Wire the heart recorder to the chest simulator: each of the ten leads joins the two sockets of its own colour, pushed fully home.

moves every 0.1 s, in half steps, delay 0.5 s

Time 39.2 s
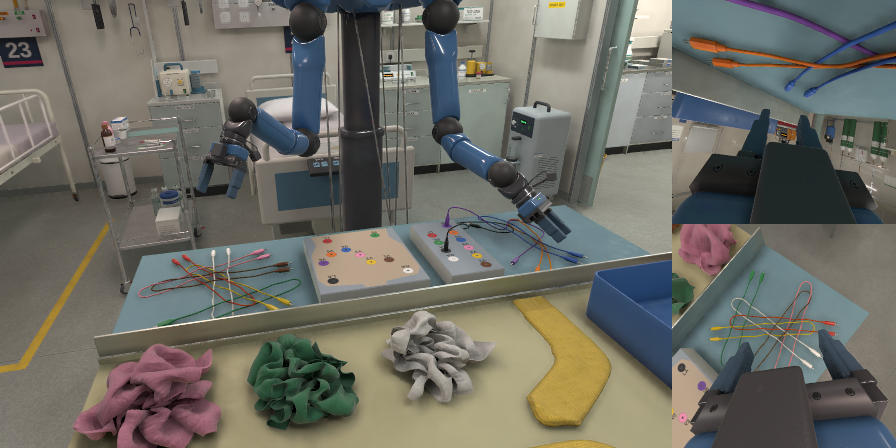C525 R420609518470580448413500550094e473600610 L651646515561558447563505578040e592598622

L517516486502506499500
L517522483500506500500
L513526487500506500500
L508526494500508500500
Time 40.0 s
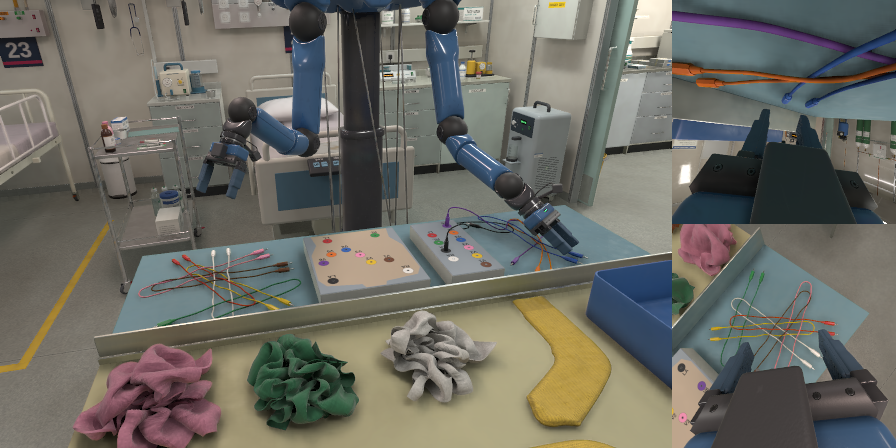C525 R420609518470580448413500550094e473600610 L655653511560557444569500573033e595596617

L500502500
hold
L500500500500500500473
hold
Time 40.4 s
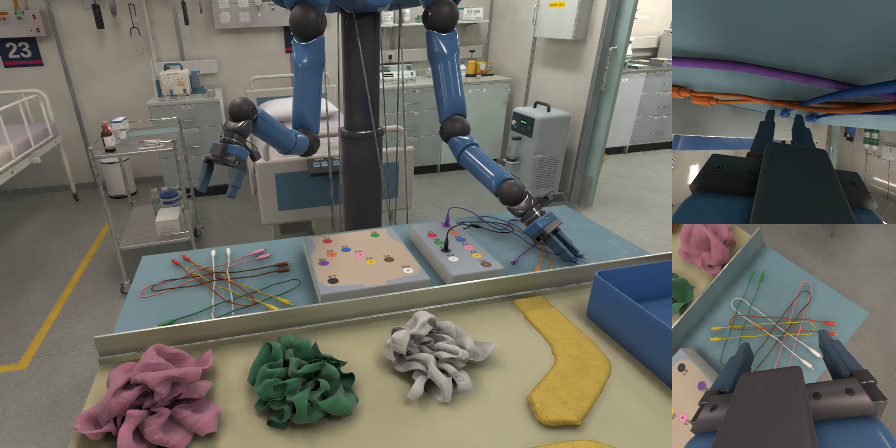C525 R420608518470580448413500550094e473600610 L656658511557557441572499570027e597595615

hold
hold
hold
hold
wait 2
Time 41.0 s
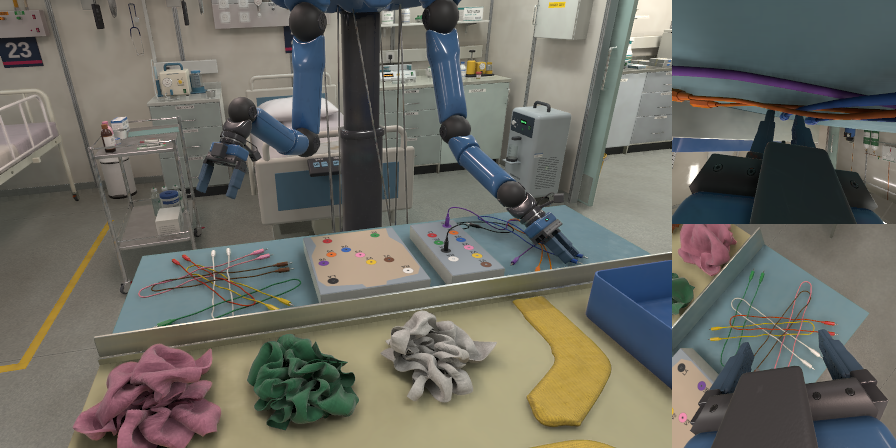C525 R420609518470580448413500550094e473600610 L656659511557557441572499570027e597595614

hold
hold
L501500502
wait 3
L500482500500498503500
L498464501501496507500
L493446504503492513500
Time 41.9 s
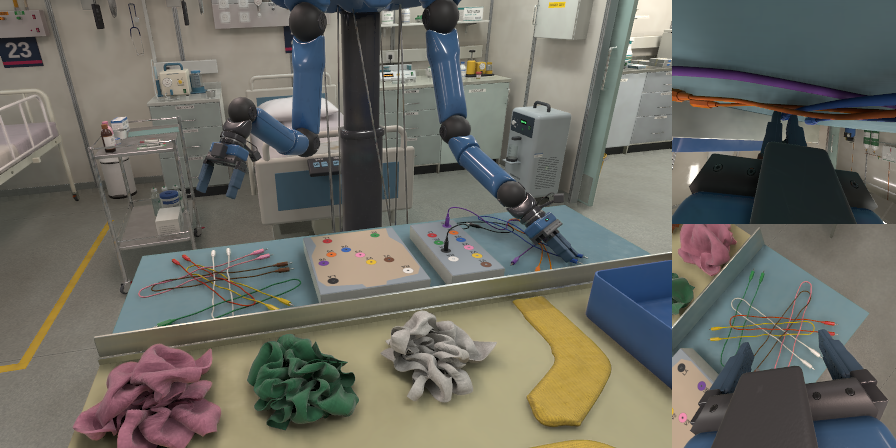C525 R420609518470580448413500550094e473600610 L656659511557557441572499570010e597595614

L485434504502486519500
L477432506503482526500
L471434508504480530500
L464436509505480532500
L458440509507482531500
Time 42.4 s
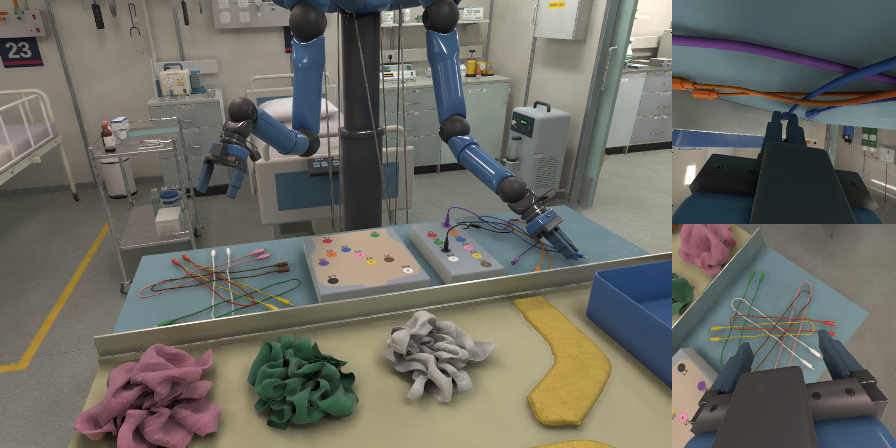C525 R420609518470580448413500550094e473600610 L656656511557558442571501570010e596596616

L454444510507482531500
L450444512507480533500
L446448513507482533500
L440452512508482532500
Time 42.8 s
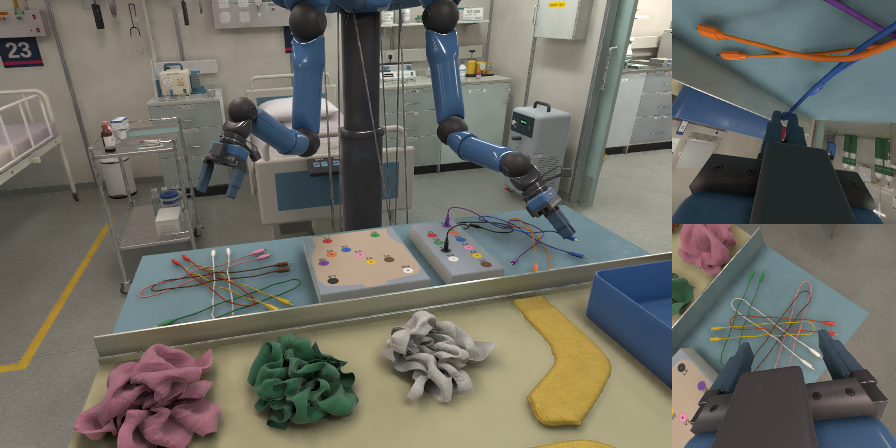C525 R420609518470580448413500550094e473600610 L651641512551570451560512579010e595596617

L436456513509482534500
L432462514509484534500
L427468515509484534500
L425474515511484535500
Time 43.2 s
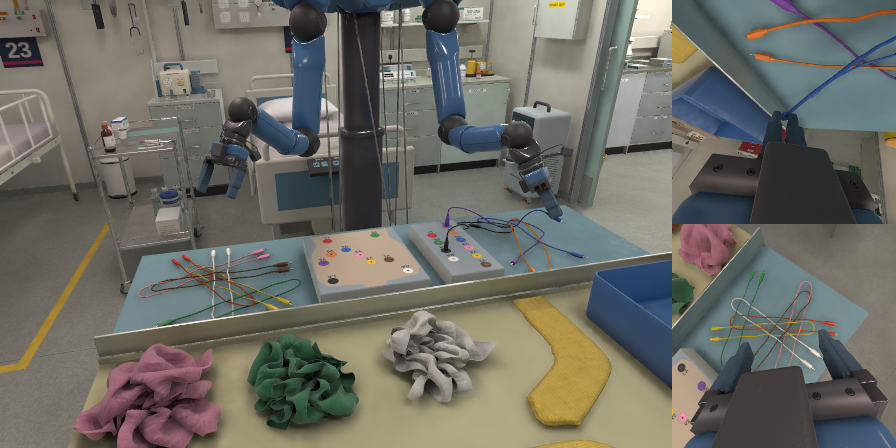C525 R420609518470580448413500550094e473600610 L641628515539583460545521587010e595595613

L422482515511486535500
L420492516511486535500
L420502516511488535500
L420512516511488535500
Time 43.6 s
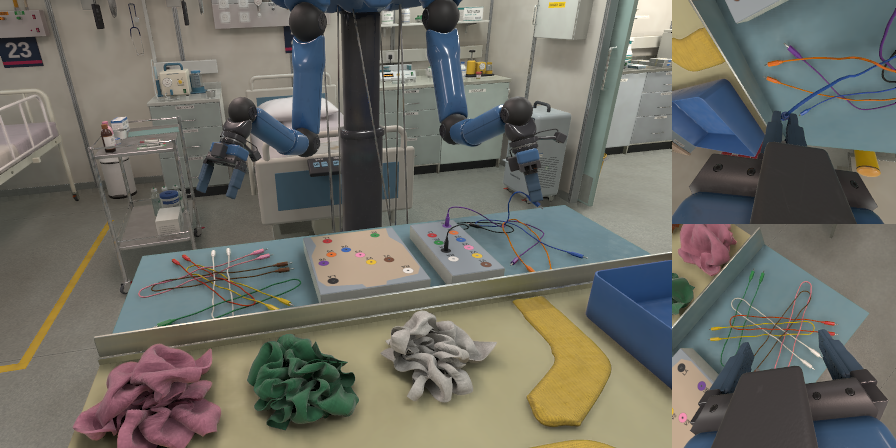C525 R420609518470580448413500550094e473600610 L627618518521593469528524593010e595593608

L426528514511488535500
L436542513512490534500
L450554512513492535500
L464564509512492537500
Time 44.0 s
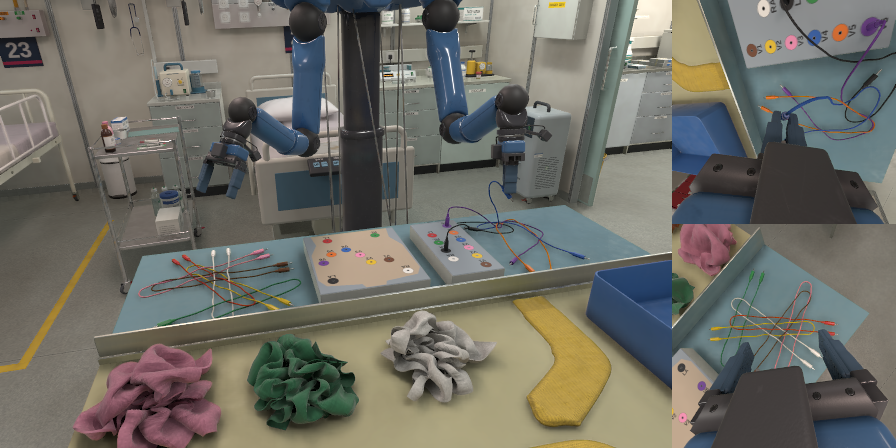C525 R420609518470580448413500550094e473600610 L610614522499597478511522597010e595591605

L475568505511494535500
L485568504511496532500
L493556504509496526500
L496538501507496518500
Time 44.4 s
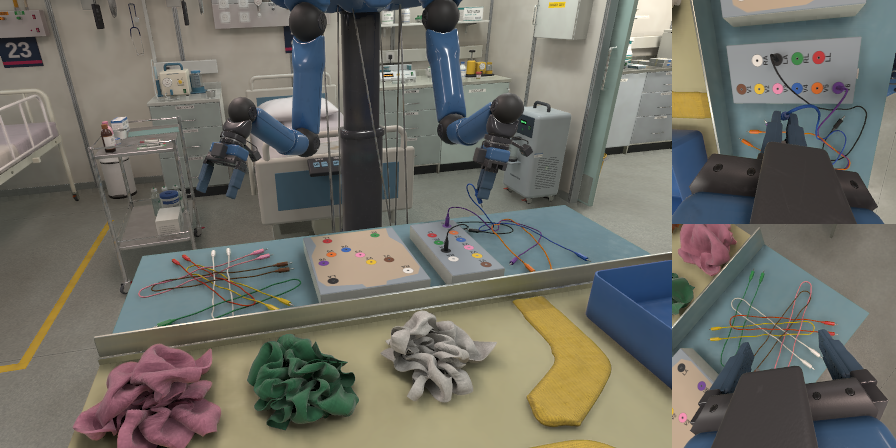C525 R420609518470580448413500550094e473600610 L593620525475596485498515599010e593592607

L497520500505498509500
hold
hold
hold
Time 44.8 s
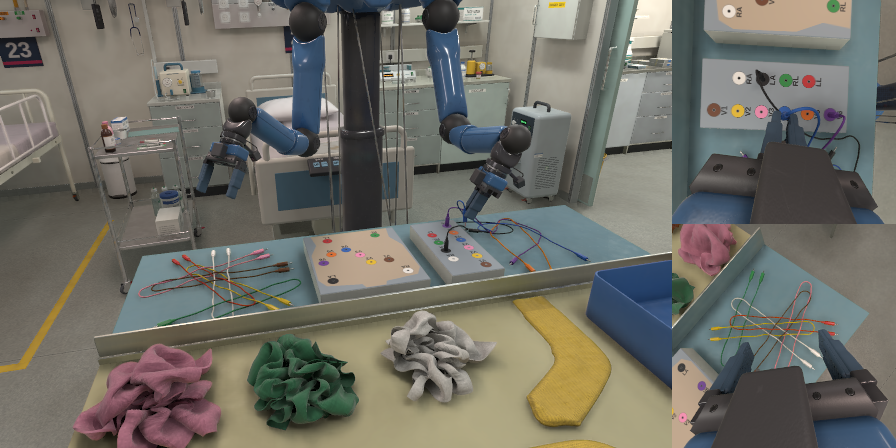C525 R420608518470580448413500550094e473600610 L587635526450586492491504600010e596592607

L501508502
L500516503497502500500
L500516503
L501514502
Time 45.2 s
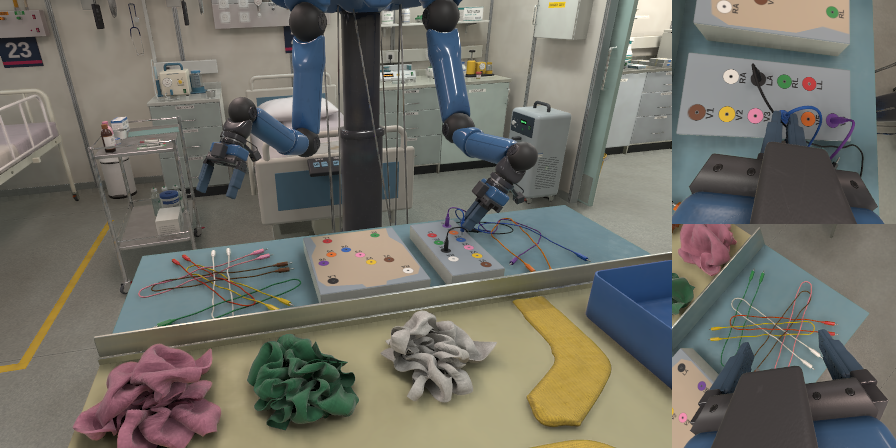C525 R420609518470580448413500550094e473600610 L586641526443582495489499599010e597592606

L500514500
L500512500
L501510502
hold
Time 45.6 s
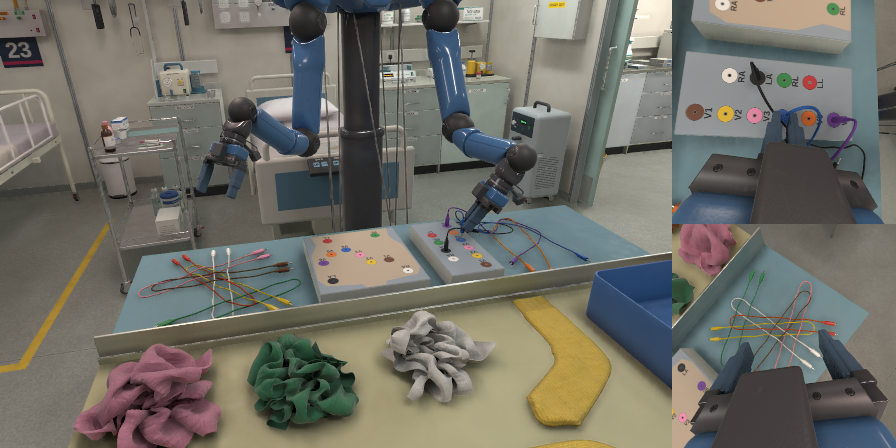C525 R420609518470580448413500550094e473600610 L586642526443582494490500599010e597592606

hold
hold
L501510502502500499500
L500518503503500497500
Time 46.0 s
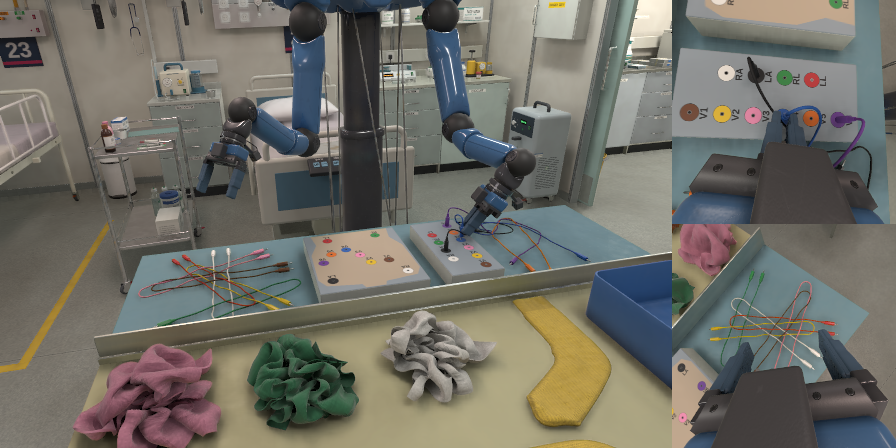C525 R420609518470580448413500550094e473600610 L586645527443582494490501600010e597592607

L501518504
L501520504502500496500
L501520504503500495500
L501518504
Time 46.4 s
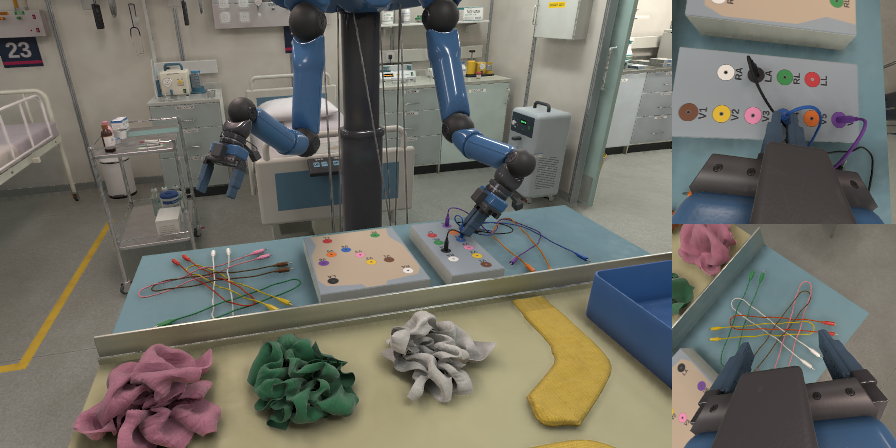C525 R420609518470580448413500550094e473600610 L586646527443582494490501600010e597592607

hold
hold
L501512504503500497500
L501508504502500499500
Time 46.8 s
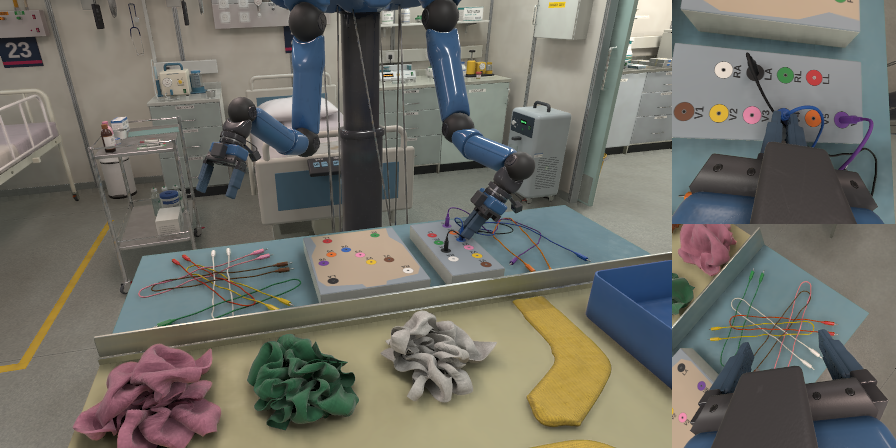C525 R420608518470580448413500550094e473600610 L586647526443582494490501600010e597592606

L501502504
L501498502500500500500
L501496502
hold
hold
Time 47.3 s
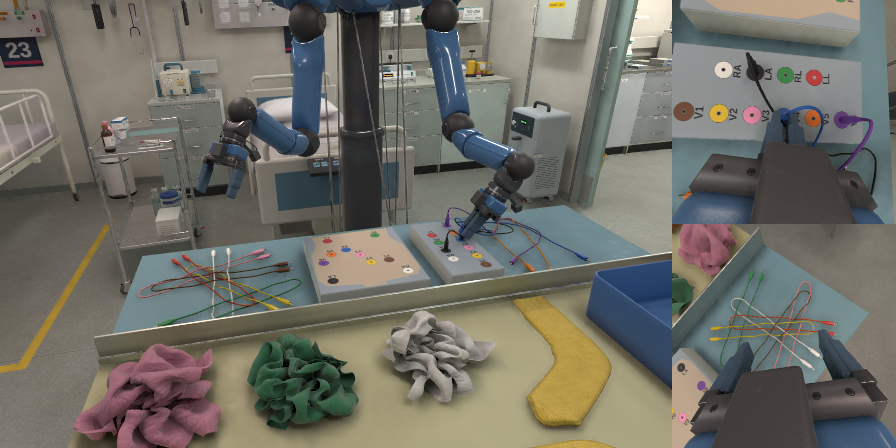C525 R420609519470580448413500550094e473600610 L586647526443582494490500600010e597591606

L501498502500500500510
hold
L501500502
L504498502
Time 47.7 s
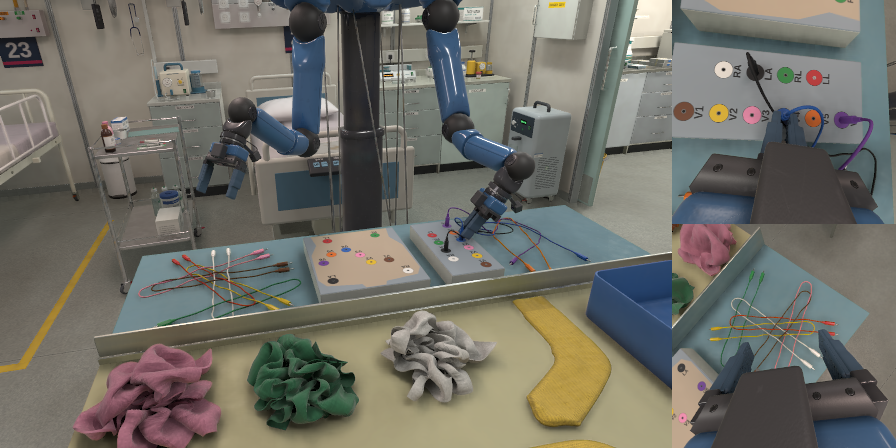C525 R420609518470580448413500550094e473600610 L586647526443582494490500599010e597592606

L514496504
L523492502
L521482501500502497500
L513472500496506493500
L510468500493510488500
L510468500489512483520
